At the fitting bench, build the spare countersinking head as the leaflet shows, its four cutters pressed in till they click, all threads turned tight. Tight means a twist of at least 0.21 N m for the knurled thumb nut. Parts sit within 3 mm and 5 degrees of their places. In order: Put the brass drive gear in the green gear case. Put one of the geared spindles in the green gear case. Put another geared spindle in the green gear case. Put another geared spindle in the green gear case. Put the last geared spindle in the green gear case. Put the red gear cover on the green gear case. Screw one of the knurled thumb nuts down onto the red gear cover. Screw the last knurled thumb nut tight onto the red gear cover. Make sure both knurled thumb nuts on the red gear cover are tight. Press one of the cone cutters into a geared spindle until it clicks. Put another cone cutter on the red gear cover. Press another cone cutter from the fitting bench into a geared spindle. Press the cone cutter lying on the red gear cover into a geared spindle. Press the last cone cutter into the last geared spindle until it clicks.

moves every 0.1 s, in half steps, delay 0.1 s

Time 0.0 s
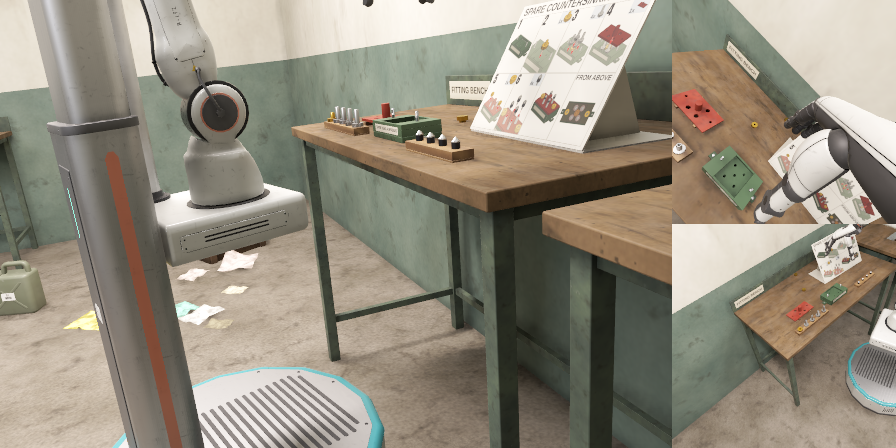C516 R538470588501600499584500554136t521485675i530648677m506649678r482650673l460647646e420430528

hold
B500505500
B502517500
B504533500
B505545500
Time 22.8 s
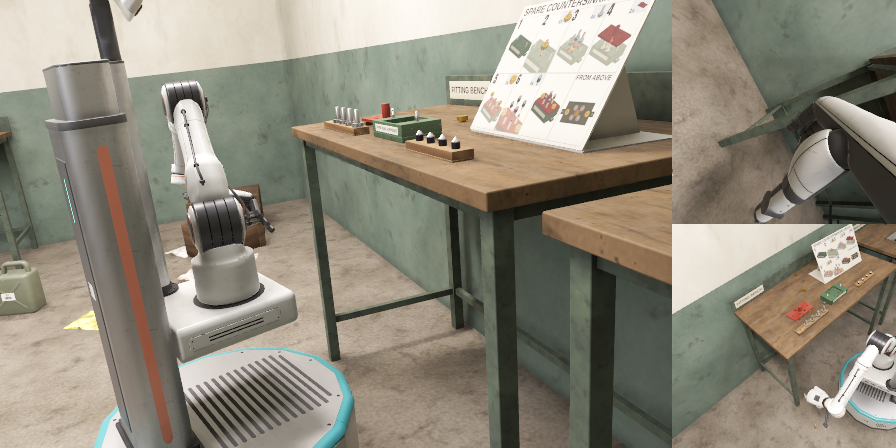C516 R414635704528592474581491557099t521484675i522647677m509562606r486557593l469556585e401518619

R501538498e499542502
R498536499e499540502
R498538499e499542502
R500540500e499544502
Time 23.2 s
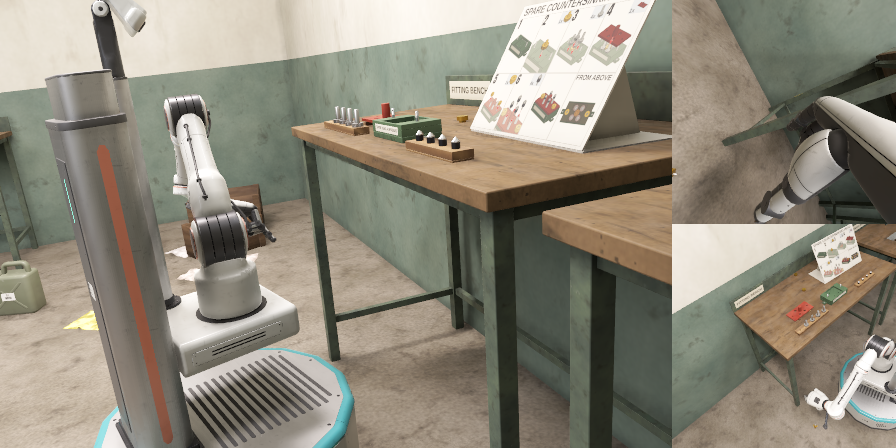C516 R413644704528592474582491557099t521484675i522647677m509562606r486557593l469556585e401527619

R501542498e499544502
R501540498e499542502
R501538498e499542502
R500538500e500542500
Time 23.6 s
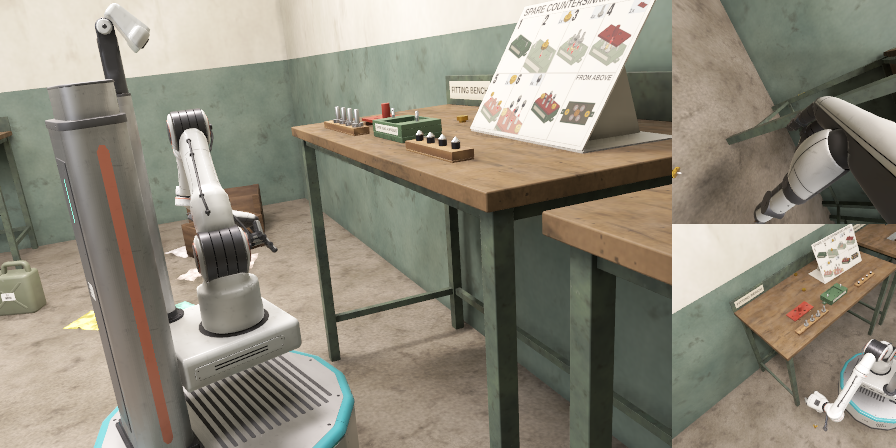C516 R413653704528592474581491557099t521484675i522647677m509562606r486557593l469556585e401536619

R500536500e500542500
R501528498e500538497
R501522498e501532496
R501516498e500522500
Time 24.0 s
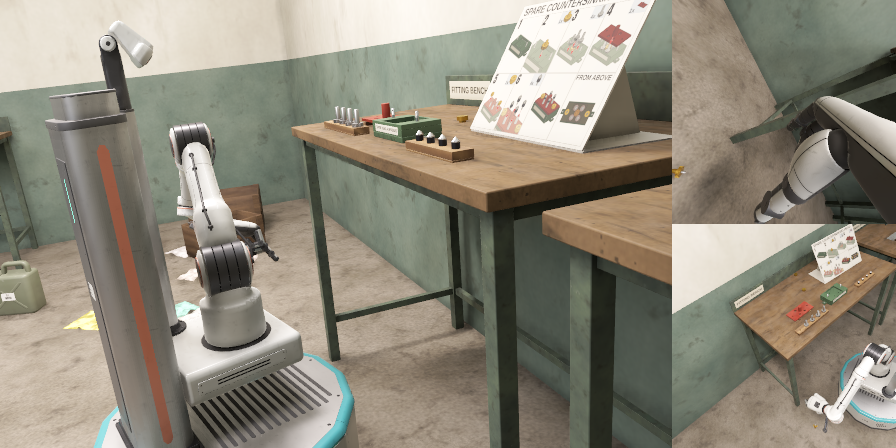C516 R414660704528592474582491557099t521484675i522647677m509562606r486557593l469556585e401544618

R500508500e499512502
R500502500
hold
hold
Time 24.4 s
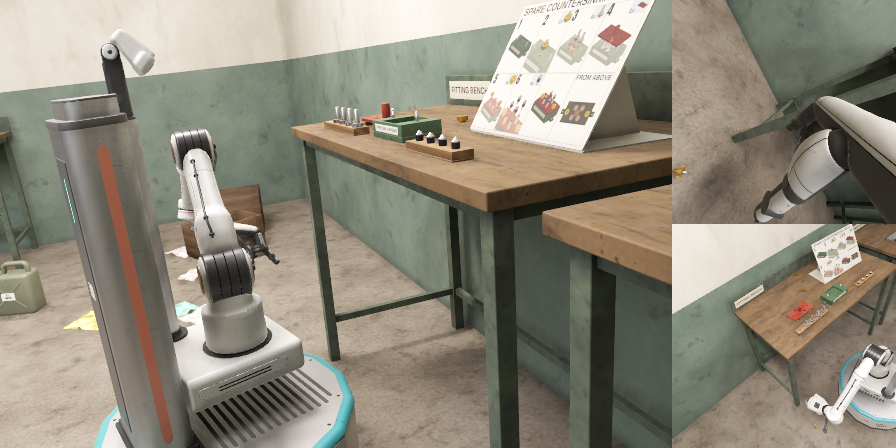C516 R414662704528592474582491557099t521484675i522647677m509562606r486557593l469556585e401545618

hold
R499520502497498498500t500507501i499497501
R498544503495496496500t500513501i499491501
R494574505492494497500t500515501i500488501
R492592507491492495500t500513500i500490500
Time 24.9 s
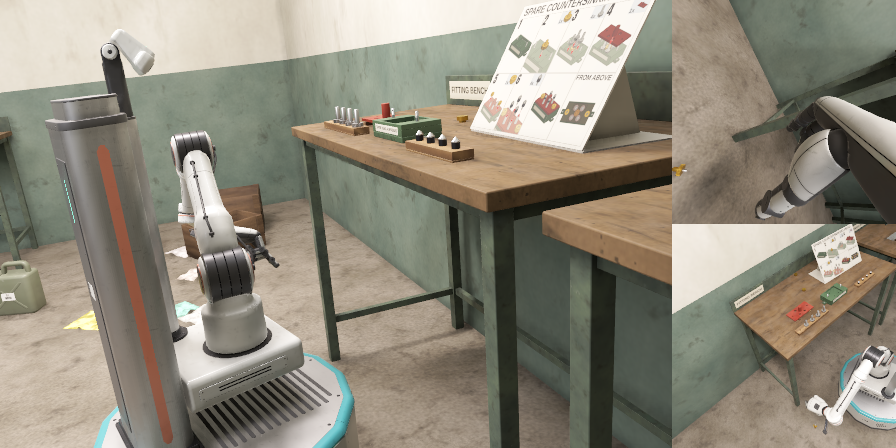C516 R413668705530591472580491559084t521495676i521638679m509562606r486557593l469556585e399550623

R492606507489490494500t500513500i500495498
R491610508491490495500t500513500i500493499
R491610508491490495500t500513500i500489500
R491610508492490494500t500511500i500488500
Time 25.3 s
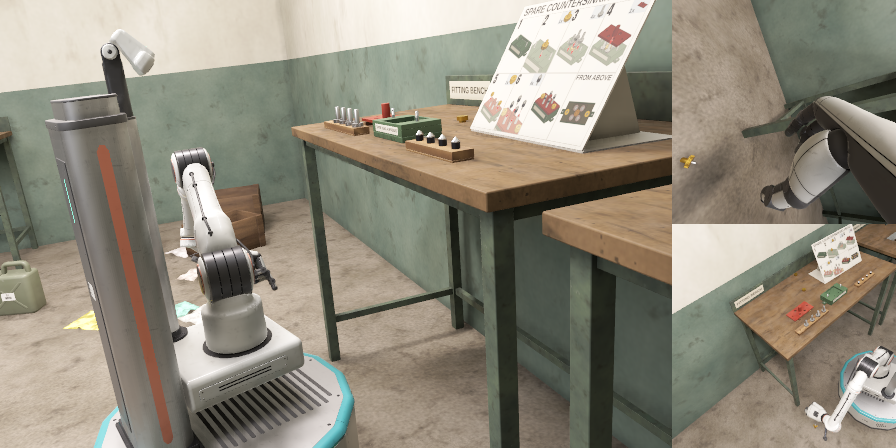C516 R412691706536587466576494565063t521511677i521628678m509562606r486557593l469556585e393565634

R491610508492490494500t500510500i500488500
R491610508491490495500t500509500i500488500
R491606508492490497500t500509500i500488500
R492594507494490498500t500508500i500488500
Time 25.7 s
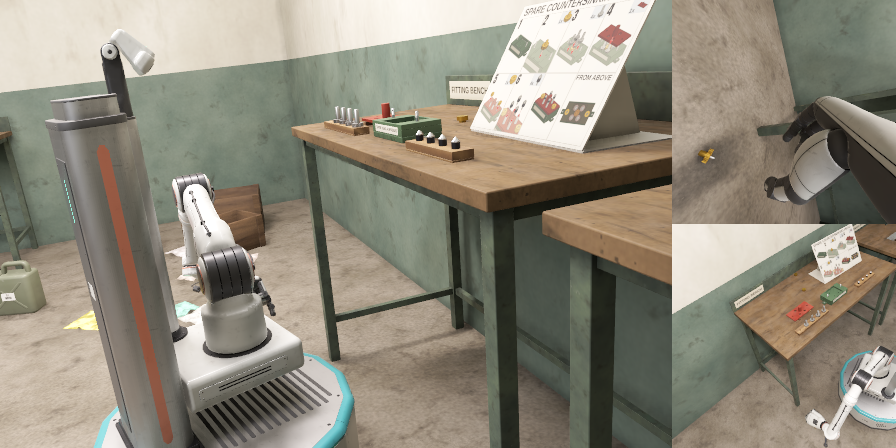C516 R410715708543582462571496570042t521524677i521612678m509562606r486557593l469556585e388585643

R494576505494492498500t500501500i500496500m500500499
R496550505497494498500t501513498i502485498m500500496r500500497l501500497
R498520503t500502500i500497500m499500500r500500501l501500500
R499506502t500506499i500493499m500499500r499500500l501500500
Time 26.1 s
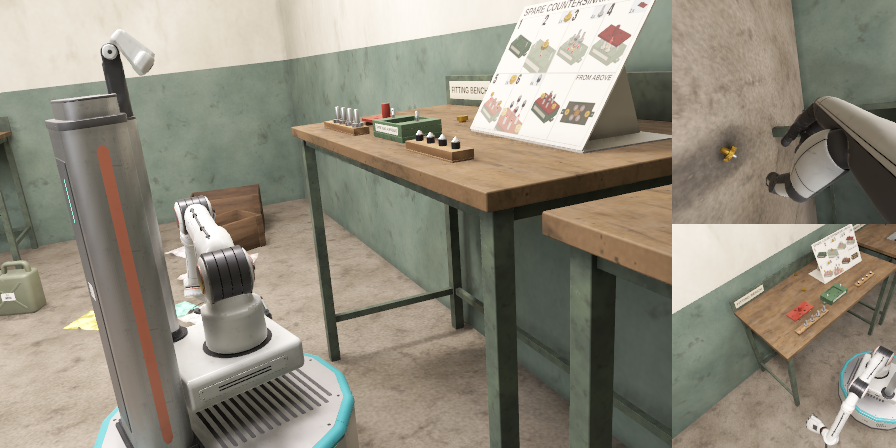C516 R409729709547579460567497574025t522534676i522598677m509562603r486557592l470556583e386597645

Rt500497501i499504501m500500502r500500502
Rm500500501
R501498498t500498501
hold
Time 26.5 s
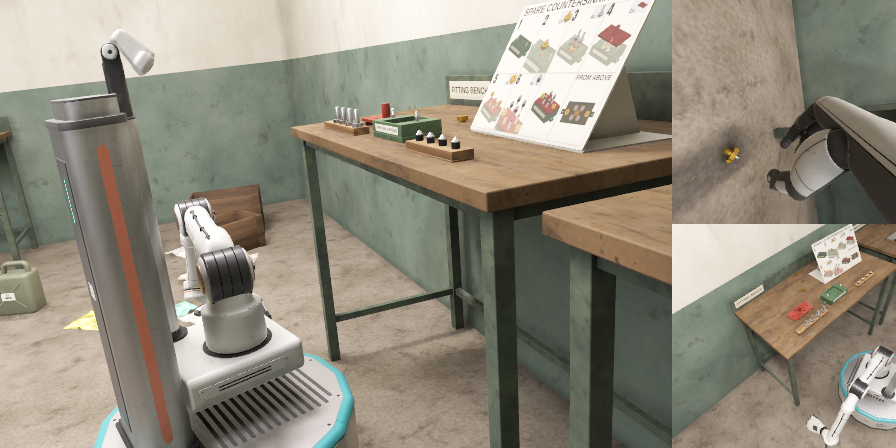C516 R409730709547579461567497574027t522532677i522601678m509562605r486557594l470556584e386597645

R499506502
R495520504
R491538505500498500500
R488556506500496500500
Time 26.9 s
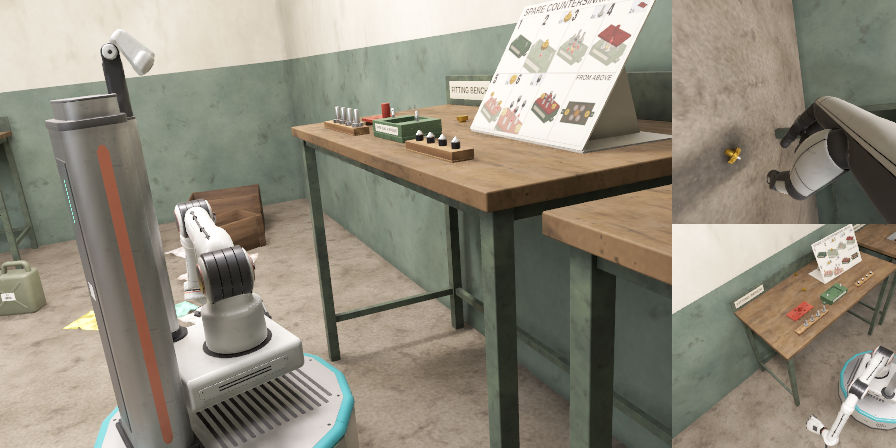C516 R408733709547579461567497574028t522532677i522601678m509562605r486557594l470556584e385601646

R484564508502496501500
R484564508502496501500
R487556507
R491542505502498501500
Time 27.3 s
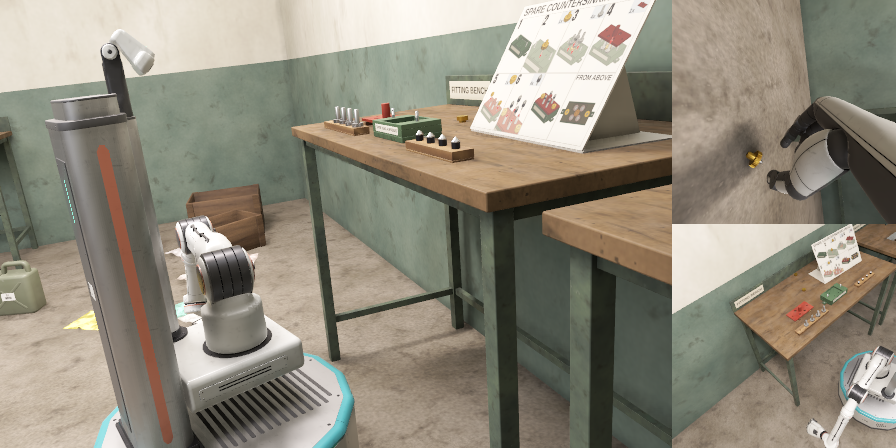C516 R405746711548579462565497576028t522532677i522601678m509562605r486557594l470556584e384616646

R495524504502498501500
R497508500
hold
R500498500
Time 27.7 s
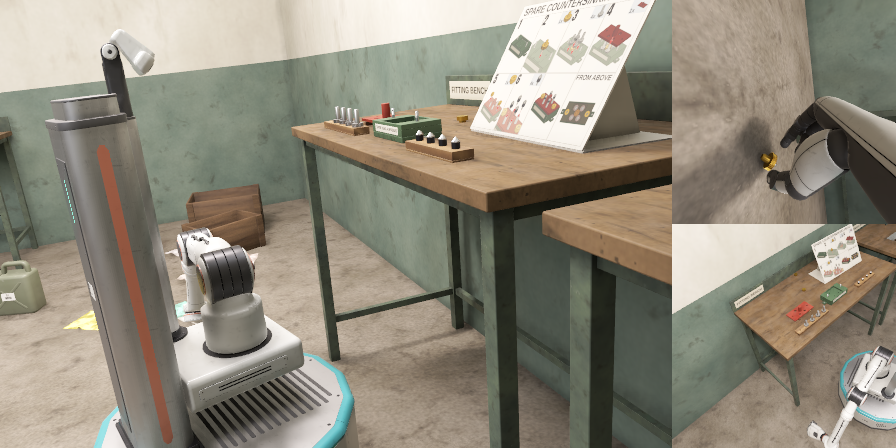C516 R404751712548579463564497577028t522532677i522601678m509562605r486557594l470556584e383619646

hold
hold
hold
R500498503
hold
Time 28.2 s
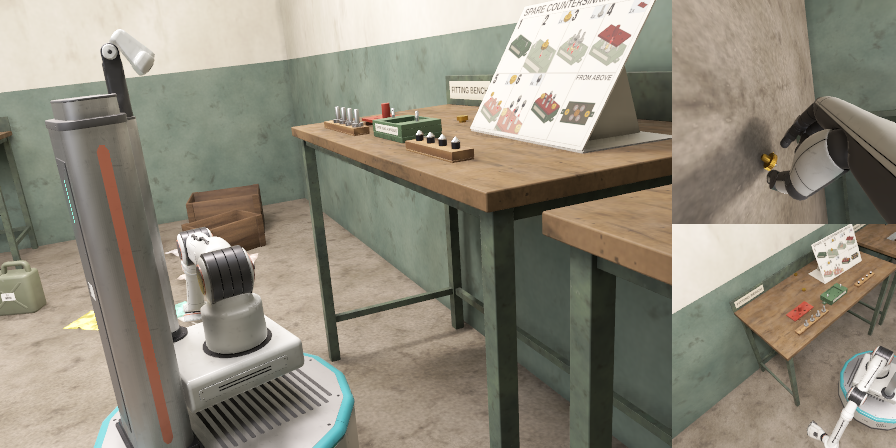C516 R404751712548580463564497577028t522532677i522601678m509562605r486557594l470556584e383619646

hold
hold
R506510495
R515522491502500501500
